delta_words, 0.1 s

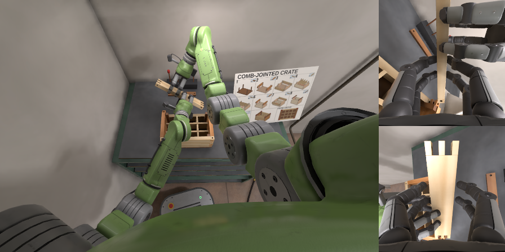R -74 572 513, -48 82 -31, 6 38 92, 58, tips 18 -37 147, 18 37 147, -18 37 147, -18 -37 146. L -22 601 478, 6 39 92, 48 -82 32, 12, tips 18 14 146, 18 -14 146, -18 -14 146, -18 14 146. Base. Head -15 62. Camera 791, 0 88 47, 100 0 0

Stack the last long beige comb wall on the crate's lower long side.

R right 2 up 11 away 5 open 1t500500500i500500500m500501500r500500500 L right 0 tipaway 0 close 12t500480490i500527486m500528485r500473486 B500500500 E499500
